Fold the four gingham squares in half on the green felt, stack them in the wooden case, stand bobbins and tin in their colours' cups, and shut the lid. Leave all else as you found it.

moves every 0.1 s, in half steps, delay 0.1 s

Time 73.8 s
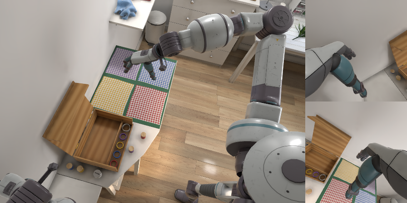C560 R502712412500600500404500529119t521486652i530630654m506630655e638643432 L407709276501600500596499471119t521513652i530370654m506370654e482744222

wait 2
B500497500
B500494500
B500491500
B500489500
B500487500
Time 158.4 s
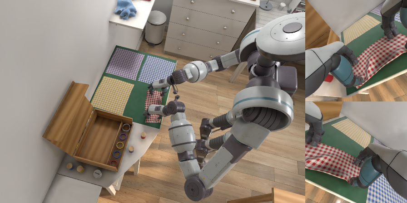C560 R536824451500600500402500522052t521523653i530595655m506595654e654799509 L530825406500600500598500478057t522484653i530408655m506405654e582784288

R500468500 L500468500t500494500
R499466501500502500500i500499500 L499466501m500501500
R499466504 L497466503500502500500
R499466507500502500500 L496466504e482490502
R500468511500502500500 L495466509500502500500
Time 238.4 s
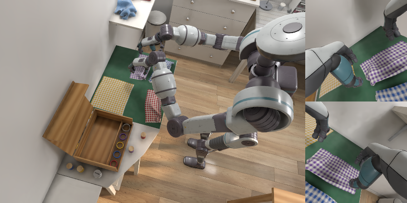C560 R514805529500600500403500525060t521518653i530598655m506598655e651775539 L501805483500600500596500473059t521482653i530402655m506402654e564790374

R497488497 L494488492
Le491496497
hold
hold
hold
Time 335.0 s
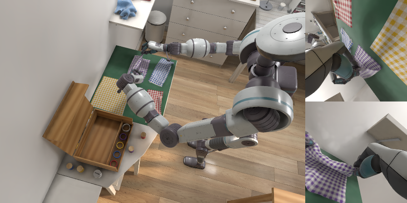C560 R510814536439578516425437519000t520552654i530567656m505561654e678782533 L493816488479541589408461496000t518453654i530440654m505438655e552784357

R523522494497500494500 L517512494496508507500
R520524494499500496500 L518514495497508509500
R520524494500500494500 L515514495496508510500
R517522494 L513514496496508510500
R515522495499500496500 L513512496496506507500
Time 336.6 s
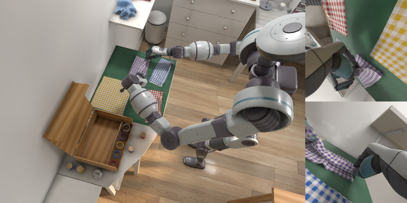C560 R519824534445582514420443521000t520552654i530567656m505561654e684782531 L501822486484543589414450509000t518453654i530441654m505438655e553784354

R507502501 L506502494
R507500501 L506502494
R507502501501500499500 L506502494500500503500
R507502501 L504500496
R507504501 L504502496
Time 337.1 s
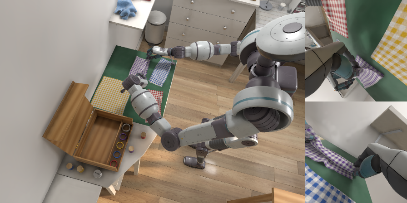C560 R521825534446583514420444521000t520552654i530567656m505561654e686781532 L502822485484543589415449509000t518453654i530441654m505438655e554785352

R506502500 L504502496
R504502501
hold
hold
hold
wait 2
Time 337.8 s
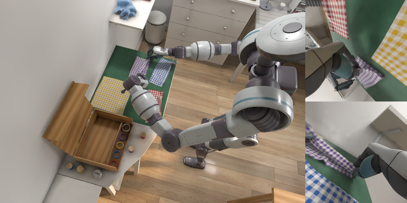C560 R522825534446583514420444521000t520552654i530567656m506561654e687781531 L502822484484543589415449509000t518453654i530441654m505438655e555786351

Rm501498499 Lt505489497m501504498
Rt502505498i500497498m500503500 Lt504494498i500499500m501499499
Rt502493499i500507499m500511500 Lt504503499i500488502m500490499
Rt502484500i500513500m500516500 Lt504509500i500481502m500485500
Rt502484500i499515500 Lt504510500i500481502m500487500
Rt500487500i500508499m500509500 Li500485499m500491500
Rt500495500i500502499m500504500 Lt500503500i500494498m500496500
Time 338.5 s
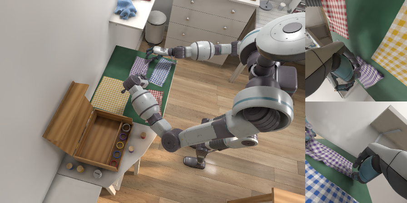C560 R522825534446583514420444521021t522538653i530581655m506578654e687781531 L502822484484543589415449509019t522463653i530422656m506423654e555786351

hold
hold
Rt499498500
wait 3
Rt500497500
R500500500
Rt500497501
hold
hold
R503500500 L503500494
R508500500 L504498487
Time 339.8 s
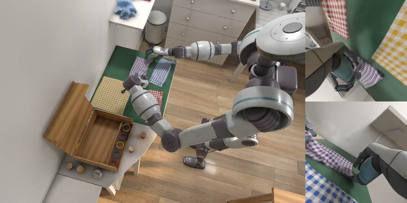C560 R522825534446583514420444521024t521536653i530580654m506580654e687781532 L503822484484543589415449509022t521463653i530421654m506421654e555786351

R517498500 L505496477
R523494500 L508492472
R527490501 L511492466501500499500
R528488499t500501500 L509490462
R524486495499500499500e519476518 L505486466500500492500
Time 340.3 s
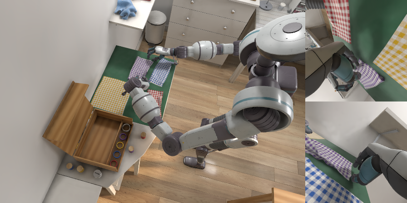C560 R527824534446583514420444521026t521534654i530580654m506580654e692779532 L504821477484543589414449509022t521463653i530421654m506421654e557787343

R518484495498500493500e509466531 L501484470501498484500
R514480494497500492500e502460538 L498484473502498480500
R513480496497500489500e501458537 L500486475501498479500
R513478493498500490500e498458537 L498482476501498479500
R510474493498500490500e495458537 L498480479501498479500
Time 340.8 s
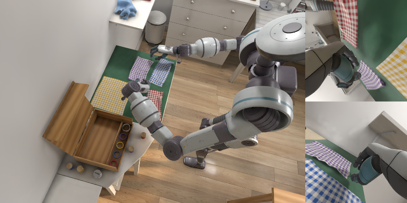C560 R532819533451586513417449522024t521535654i530580654m506580654e694770540 L505817470488544589408462507022t521463653i530420654m506421654e556786340

R511476491496500490500e494460535 L500484480501498479500
R507470493496500490500 L497478483501498482500
R505470491498498490500 L497478486501498482500
R503472491498498490500 L497480489501498482500
R501474493497500492500 L498482493501498484500
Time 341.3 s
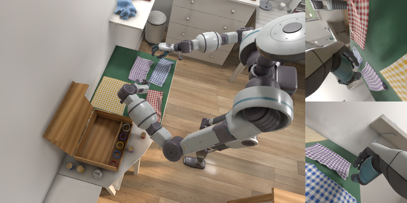C560 R534812531458590511413456522024t521535654i530580654m506580654e691760548 L505812465494545589403478504022t521463653i530420654m506421654e556786339

R500480494498500493500 L500486497501498487500
R499484496499500496500 L500490500500498492500
R499490496 L500492500500500494500
R499494499
L500498500501500499500
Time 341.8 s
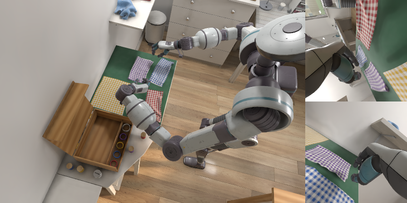C560 R534808530462592510411460523024t521535654i530580654m506580654e690757551 L505809465497545589401487503022t521463653i530420654m506421654e555786340

hold
L500500500
Rt500499499i500501500m500502500 Lt500502500i500498500m500498500e496494496
Rt500496499i500505500m500505500 L500500500499498499500t500506500i500495500m500494500
Rt500492500i500508500m500508500 L500496500496494496500t500509500i500492500m500491500
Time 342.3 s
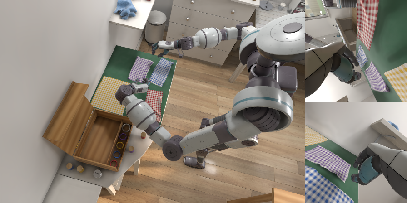C560 R534808530462592510411460523025t521535653i530581654m506581654e689757551 L505808465496545589401487503024t521464653i530420654m506420654e555785339

R499498499500500497500t500489500i500511500m500510500 L501496499493490490500t500511500i500490500m500489500
R497496500t500491500i500509500m500509500 L500492500493486487500t500509500i500491500m500491500
R496492499t500494500 L499490499488482483500
R494496497499500499500 L500490497485478480500
R493492496499500499500 L499488496485476478500
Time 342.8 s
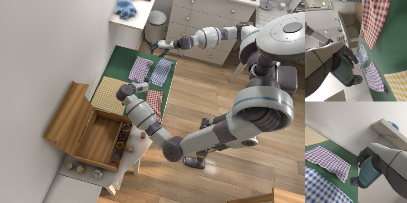C560 R534807529463592510411461523049t521523653i530593654m506593654e688756551 L504807464491552585400497491048t521476653i530407654m505407654e556785337

R491494495500500497500 L497488497484474476500
R490494493500500497500 L496490499484474476500
R487494493500500497500 L496488499484474476500
R487494493 L496490496484474476500
R486494492500500497500 L494490494484474476500
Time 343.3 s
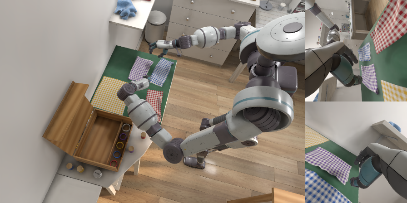C560 R531806528465593509410463523051t521522653i530593654m506593654e684757552 L503805463485566574406515468049t521477653i530407654m505407654e556786336

R484494490 L491490495484474476500
R483494489499500499500 L491492495483474475500
R484498488497500497500 L489492495483474475500
R483496489 L489494495484474476500
R483494489500500497500 L489494495484474476500
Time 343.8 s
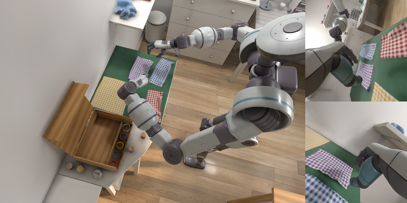C560 R527804525467594508409466524051t521522653i530593654m506593654e679760551 L501803461486579559421527445049t521477653i530407654m505407654e555784334

R481496488500500497500 L489494495484474476500
R480498486500500497500 L487492493484474476500
R480498486 L486494492484472476500
R480496486500500497500 L486496492484472476500
R480496486 L484496493484474476500
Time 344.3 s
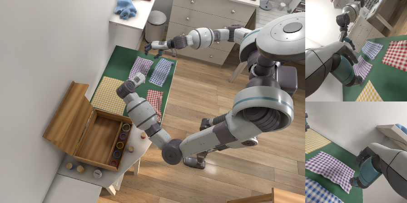C560 R523804522469595508408468524051t521522653i530593654m506593654e673763549 L498802459492589544444532424049t521477653i530407654m505407654e553783334

R477498486500500497500 L484496493484474476500
R477500486 L484498493483474478500
R477498486499500499500 L484498493483474478500
R478500485499500499500 L481496493484474476500
R478498485500500497500 L481498490484472479500
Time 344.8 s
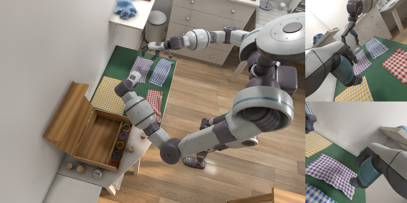C560 R517803518471595508408470524051t521522653i530593654m506593654e666767547 L494802456503596529470529409049t521477653i530407654m505407654e550780334

R477502483499500496500 L481502490488472483500
R474500484499500496500 L479502491491472492500
R471500481499500496500e460508492 L476500491494472497500
R468500478499500496500 L470500491494470500500
R466500478500500494500 L464502491496470501500
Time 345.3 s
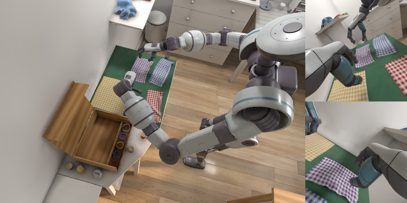C560 R511803513474596507407473524051t521522653i530593654m506593654e656770545 L489802454507597522496522403049t521477653i530407654m505407654e550779332

R464502477498500493500 L459506491496470501500
R460500475497500494500 L455506490496470501500e497496492
R458502474499500496500 L452506490496470501500
R458504471499500496500 L450504491496470501500
R458504471500500494500 L452506492494470500500
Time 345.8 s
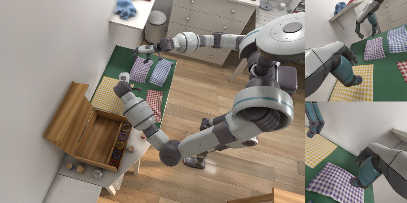C560 R501804507479598506405478524051t521522653i530593654m506593654e643774539 L478803451501598519522518404049t521477653i530407654m505407654e550779331

R456502471499500496500 L450506491494470500500
R456502471499500496500 L452508490496470501500
R457504467497500494500 L453508488496470501500
R458502468500500494500 L456508485494470503500
R458502468500500494500 L459508485494470503500
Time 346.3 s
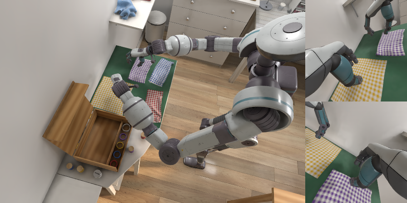C560 R490804499484599504404483524051t521522653i530593654m506593654e629776532 L465805448497599514547514413049t521477653i530407654m505407654e549778333

R461506468499500496500 L466510484494470503500
R461504468499500496500 L470510482494470500500
R463506470499500496500 L477510481494472500500
R464504471499502496500e453496477 L481508479494472500500
R467510468498502493500 L485512478496472499500
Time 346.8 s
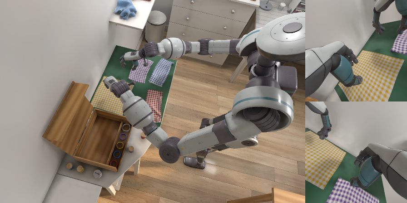C560 R481806491488599503404488524051t521522653i530593654m506593654e617777525 L457807443494599508567510427049t521477653i530407654m505407654e550780335

R467508468 L487512476497474497500
R468512467499500496500 L487514476497476497500
R468516470499500496500 L488514475497476497500
R468518470499500496500 L488516475497474497500
R470522468499500496500 L488516475497474497500
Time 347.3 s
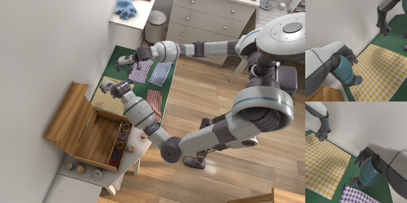C560 R473809483493600502403493525051t521522653i530593654m506593654e607777517 L454811436495600505583506444049t521477653i530407654m505407654e553783337

R471522469500502494500 L488518475496476496500
R470524468500502494500 L488518475496476496500
R472526468499500496500 L488520475497476497500
R474526469499500496500 L490520476497478497500
R478520474499500496500 L491516478497480497500
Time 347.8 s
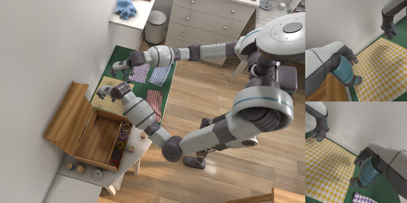C560 R466815475498600501403498526051t521522653i530593654m506593654e599778508 L451816430498600502593502463049t521477653i530407654m505407654e555785338

R481514479 L493510482497484497500
R488512486499500499500 L496508487499490499500
R494508492 L498506493499494499500
L500504497
R500502497 L500502500500498500500
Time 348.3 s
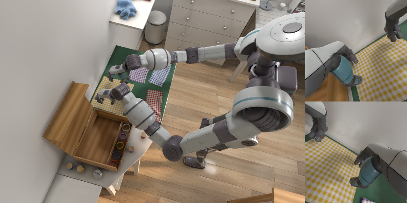C560 R462818470500600500403500526051t521522653i530593654m506593654e596777505 L450818426500600500596500473049t521477653i530407654m505407654e555785339

L500500500
hold
hold
R499502501 L500504500
R499508501 L500508500
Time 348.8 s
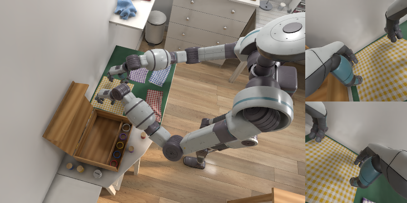C560 R462818470500600500403500526051t521522653i530593654m506593654e596778505 L450818426500600500597500474049t521477653i530407654m505407654e555785339

R500514503 L500516503
R500520503 L500520503
R500522503 L500524503
R499522501500502500500e501500501 L499524501
R500520503e501500501 L500524503499500501500
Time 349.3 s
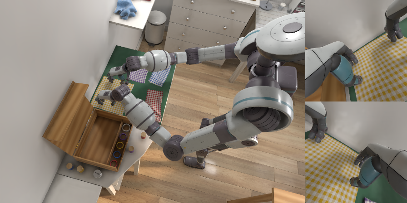C560 R462823471500600500404500526051t521522653i530593654m506593654e596778504 L450823426500600500596500474049t521477653i530407654m505407654e556787340

R499520504 L501522501
R500518503 L501516501
R499512501 L499512499
L497504500
R500502500
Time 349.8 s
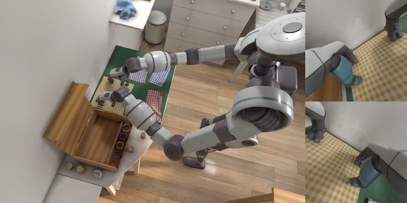C560 R462827471500600500404500527051t521522653i530593654m506593654e596779504 L450827427500600500596500474049t521477653i530407654m505407654e557787341

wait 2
L500500500
R500502500 L500504500
R500504500 L500506500
R500506500 L500508500
R500506500 L500506500
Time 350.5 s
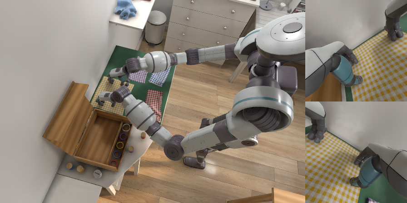C560 R462827471500600500404500527051t521522653i530593654m506593654e597779503 L450828427500600500596500474049t521477653i530407654m505407654e558787341

R500508500 L500508500
L500510500
hold
Lt501501500
hold
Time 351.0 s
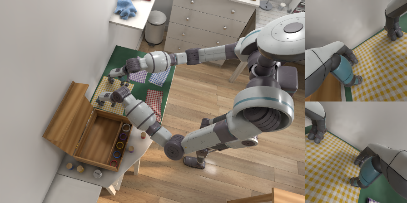C560 R462827471500600500404500527051t521523653i530593654m506594654e596779503 L450828427500600500596500474049t521477653i530407654m505407654e557787341

Lt501502500
L500508500
hold
Rt501502500i500499500m500499500 Lt501500500m500501500
Rt500506500i500496500m500496500 Lt500496500i500504500m500505500
R500506500
Ri500496500m500496500
Ri500496500m500496500 L499506499t501496500i500504500m500505500
Rt501505500i500496500m500496500 Lm500505500
